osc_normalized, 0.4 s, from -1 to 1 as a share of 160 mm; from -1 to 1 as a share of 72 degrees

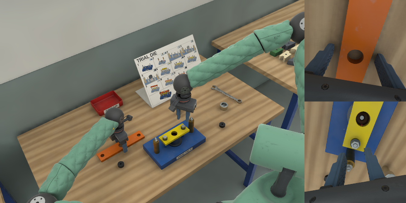R 613 14 170, 1 -1 -100, 76 65 0, 32. L 725 312 15, 0 0 -100, -98 -17 0, 74. Base. Camera -199 479 1147, 68 -27 -68, -42 -91 -7

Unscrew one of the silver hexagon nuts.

[-0.001, -0.004, -0.071, 0.000, 0.000, 0.000, 0.41, 0.002, 0.004, 0.049, 0.000, 0.000, 0.000, -0.34, 0.000, 0.000, 0.000]
